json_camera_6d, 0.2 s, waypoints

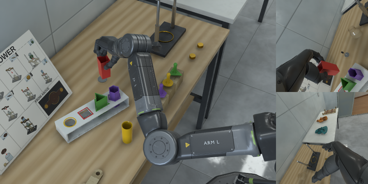R 332 -407 1226, -75 25 62, 46 -47 75, 96, tips 15 -12 123, 21 106 124, 4 106 125, -13 107 122, -28 104 102. L -116 -106 1219, -42 58 70, 39 81 -44, 30, tips 15 -24 124, 23 -68 125, 6 -68 125, -10 -42 56, -22 -42 51. Base. Camera 1800, 1 -69 -72
{"right": {"position": [0.332, -0.407, 1.226], "rotation": [-0.477, -0.848, -0.231, 0.465, -0.466, 0.753], "gripper": 0.096, "thumb": [0.015, -0.012, 0.123], "index": [0.021, 0.106, 0.124], "middle": [0.004, 0.106, 0.125], "ring": [-0.013, 0.107, 0.122], "little": [-0.028, 0.104, 0.102]}, "left": {"position": [-0.116, -0.106, 1.219], "rotation": [0.821, -0.083, 0.565, 0.387, 0.809, -0.443], "gripper": 0.030, "thumb": [0.015, -0.024, 0.124], "index": [0.023, -0.068, 0.125], "middle": [0.006, -0.068, 0.125], "ring": [-0.010, -0.042, 0.056], "little": [-0.022, -0.042, 0.051]}, "base": [0.000, 0.000, 0.000]}

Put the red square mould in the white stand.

{"right": {"position": [0.331, -0.407, 1.226], "rotation": [-0.476, -0.849, -0.230, 0.465, -0.465, 0.753], "gripper": 0.096, "thumb": [0.015, -0.012, 0.123], "index": [0.021, 0.106, 0.124], "middle": [0.004, 0.106, 0.125], "ring": [-0.013, 0.107, 0.122], "little": [-0.028, 0.104, 0.102]}, "left": {"position": [-0.154, -0.063, 1.206], "rotation": [0.774, -0.118, 0.622, 0.471, 0.763, -0.442], "gripper": 0.015, "thumb": [0.015, -0.040, 0.120], "index": [0.022, -0.061, 0.123], "middle": [0.006, -0.061, 0.122], "ring": [-0.010, -0.042, 0.056], "little": [-0.021, -0.042, 0.050]}, "base": [0.000, 0.000, 0.000]}
